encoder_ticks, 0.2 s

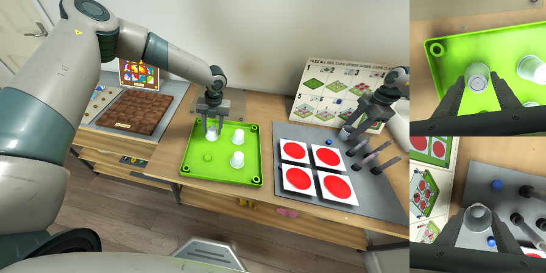R joints 91 48 -105 53 -81 79 -86, 715 -551 54, 0 0 -100, -100 1 0, 56. L joints 105 15 -125 93 105 -59 69, 622 62 46, 0 0 -100, 0 -100 0, 56. Torso joints 667. Base. Camera 133 11 587, 63 11 -77, 17 -99 0
3079,2598,856,2649,1129,2945,1068,56,3242,2222,626,3104,3240,1376,2832,56,667,0,0,2048

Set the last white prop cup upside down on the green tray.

3081,2598,856,2651,1128,2947,1070,53,3242,2222,626,3104,3240,1375,2832,56,667,0,0,2048
